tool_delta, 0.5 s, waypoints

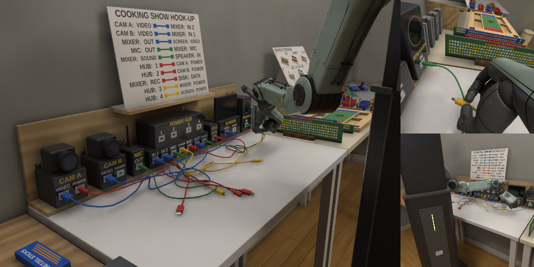R 249 377 1329, -29 91 29, 79 6 61, 0, tips 23 42 129, 25 66 131, 8 54 76, -14 52 67. Base. Camera 426, 0 27 96, 100 1 0

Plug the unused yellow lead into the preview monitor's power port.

R561483540509496481500t504523486i506478485m500500500r500500500 B500500500
